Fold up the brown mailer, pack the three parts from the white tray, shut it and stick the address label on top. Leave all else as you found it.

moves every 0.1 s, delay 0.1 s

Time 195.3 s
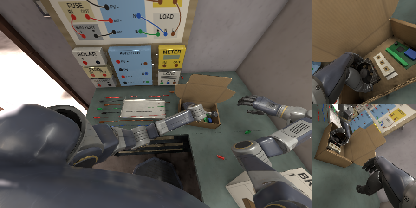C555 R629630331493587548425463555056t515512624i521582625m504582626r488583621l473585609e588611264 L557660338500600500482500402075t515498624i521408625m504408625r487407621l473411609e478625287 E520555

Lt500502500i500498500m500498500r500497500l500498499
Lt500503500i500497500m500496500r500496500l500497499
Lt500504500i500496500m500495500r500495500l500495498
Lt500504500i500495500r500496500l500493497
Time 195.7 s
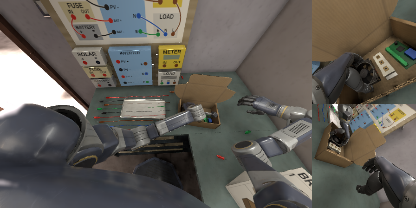C555 R629630331493587548425463555056t515512624i521582625m504582626r488583621l473585609e588611264 L557661339500600500482500402080t515501624i521406625m504405625r487405622l473411609e478625287 E520555

Lt500503500l499492497
hold
hold
L499498499
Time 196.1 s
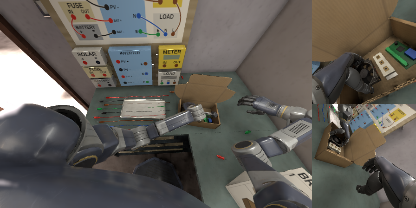C555 R629630331493587548425463555056t515512624i521582625m504582626r488583621l473585609e588611264 L557660339500600500482500402089t515505624i521401625m504402625r487401622l473403606e478625287 E520555

L499490499
L499479499
L499467500
L498459500t500495500i500505500m500504500r501504500l500504502
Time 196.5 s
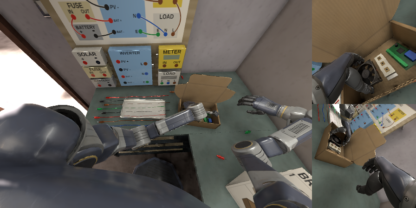C555 R629630331493587548425463555056t515512624i521582625m504582626r488583621l473585609e588611264 L557656338500600500482500402089t515505624i521401625m504402625r487401622l472402606e479624287 E520555

L497459499501504501500t500487500i500513500m500512500r501512500l500511503
L496465499503510502500m500512500r500512500l500511503
L494479500504514503500t500488500i500512500m500512500r500512500l500510502
L493492500504516503500t500488500i500512500m500512500r500512500l500513500
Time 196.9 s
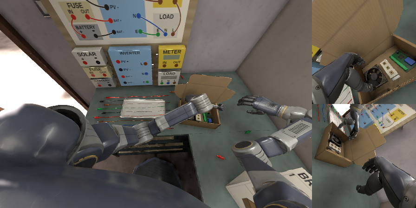C555 R629630331493587548425463555056t515512624i521582625m504582626r488583621l473585609e588611265 L556639339499600502475502403069t515495624i521412625m504411625r488411622l473412609e481622290 E520555

L492498500504517503500t500488500i500512500m500512500r500512500l500512500
L493499499504518503500t500489500i500512500m500512500r500512500l500511500
L493498500504517503500t500491500i500512500m500512500r500512500
L492499500504517503500t500491500i500505500m500505500r500505500l500505500
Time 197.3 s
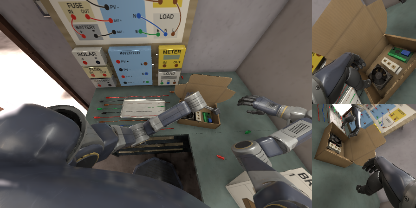C555 R629630331493587548425463555056t515512624i521582625m504582626r488583621l473585609e588611264 L553637339495599510447506415039t515481624i521427625m504427625r488426622l473427609e475625290 E520555

L492499500505518503500t500497500i500505500m500505500r500505500l500504500
R499499501499501501500 L493499499505518502500t500496500m500503500
R501497509496504504500 L493498499504517502500t500499500i500502500m500501500
R503495518493507508500 L492498500504517503500t500493498i500504499m500502499
